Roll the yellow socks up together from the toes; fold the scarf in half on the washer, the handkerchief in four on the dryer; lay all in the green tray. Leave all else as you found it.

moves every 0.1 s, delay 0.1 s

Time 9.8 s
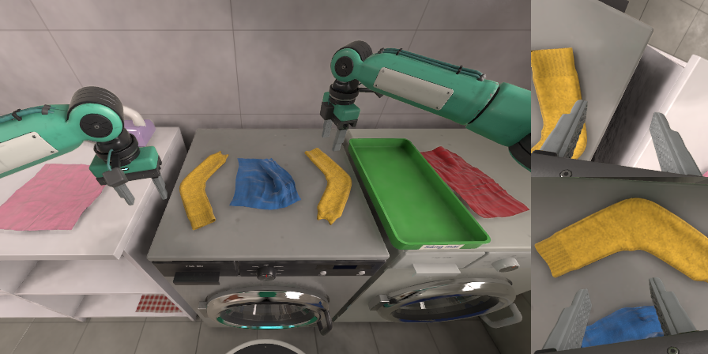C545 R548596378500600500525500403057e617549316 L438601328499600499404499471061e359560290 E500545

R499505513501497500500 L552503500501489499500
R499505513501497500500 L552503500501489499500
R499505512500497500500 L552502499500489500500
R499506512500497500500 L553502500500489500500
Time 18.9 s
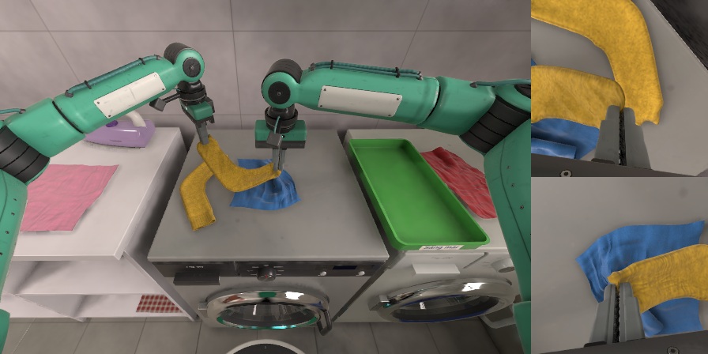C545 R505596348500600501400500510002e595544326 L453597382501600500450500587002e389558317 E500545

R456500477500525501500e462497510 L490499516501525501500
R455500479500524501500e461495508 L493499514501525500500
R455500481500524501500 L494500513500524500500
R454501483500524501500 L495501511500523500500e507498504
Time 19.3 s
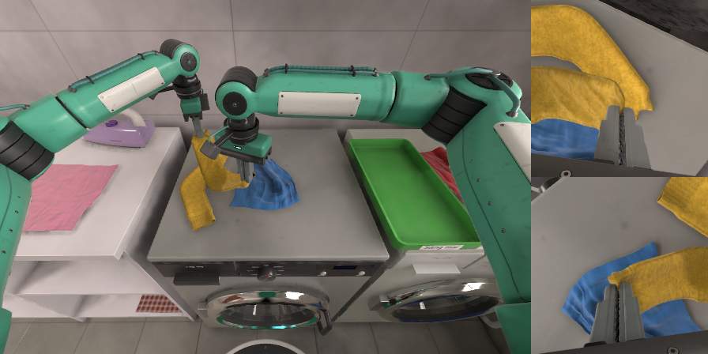C545 R485597338500600500411500546002e578541329 L449597389500600500485500599002e392557319 E500545

R453503485500524501500 L497503509501523500500e506498503
R453506487500523501500 L498506506501523500500
R454509489500522501500 L499508505501523500500
R456510492501521501500 L500510503501522500500
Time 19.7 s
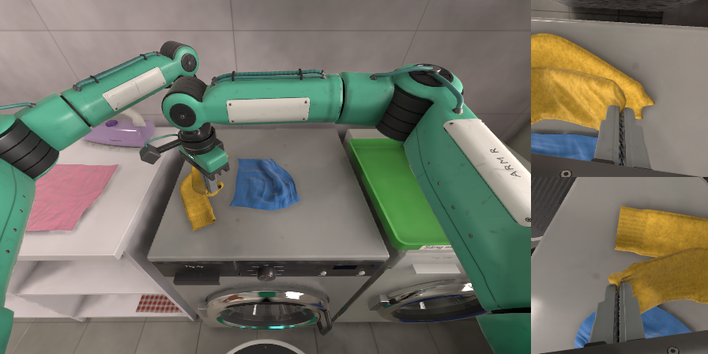C545 R464599333500600500433500574002e557541330 L448600393500600500521500598002e393557319 E500545

R460512494501519500500 L501512501500519501500
R471510495500514500500e469503495 L501509500500514501500
R482507496500509501500e481504497 L502507500501509500500
R495506498501505501500e494506500 L503506499501504500500
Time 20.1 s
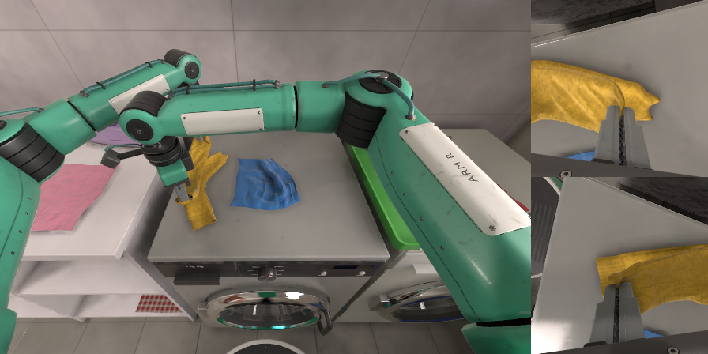C545 R450604331500600500451500587002e543543328 L448605394500600501542499591002e394560319 E500545

R504508499e501505501 L506508499500502500500
R511514499 L510514500
R514519499 L513519501
R515523499 L515522501
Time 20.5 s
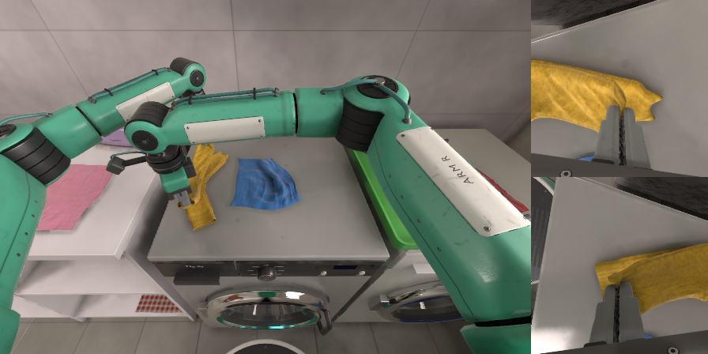C545 R453610331500600501452499588002e546546329 L451611394500600500544500590002e396563320 E500545

R515524499 L516524499e512511505
R514524499 L514524499e510508504
R512522499 L511522499e509511503
R509517499 L508516499e508510503
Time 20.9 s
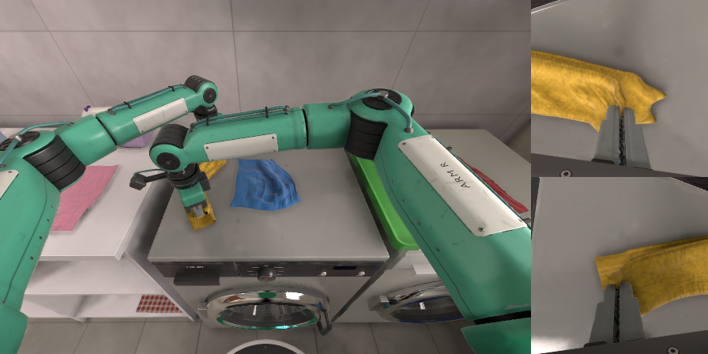C545 R459622331500600501452500588002e551552330 L457622394500600500544500590002e399567322 E500545

R505510499 L506509499
L503504499
hold
R501499499
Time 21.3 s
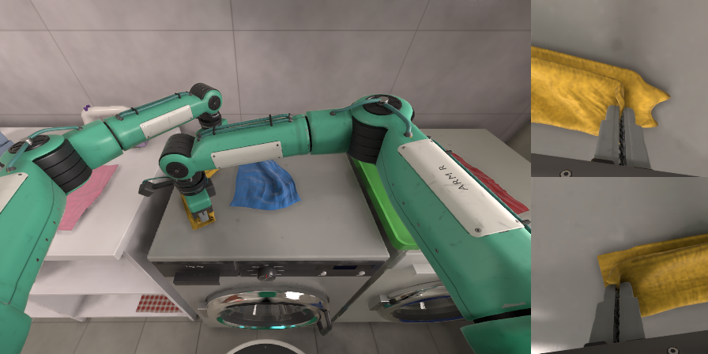C545 R460624330500600501452500588002e552553330 L458625394500600501544499590002e400568322 E500545

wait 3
R502499500 L502499498
R503499500
L502499499500500500500
hold
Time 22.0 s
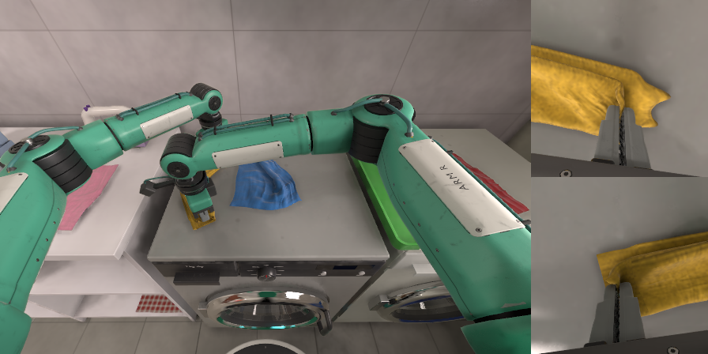C545 R460624331500600501452500588002e552553330 L459625394500600501543500590002e400568322 E500545

hold
hold
R501502498500500500510 L502500500498501501516
R502504497500500500528 L503502502497502502540
R503504495 L505502507497502502540
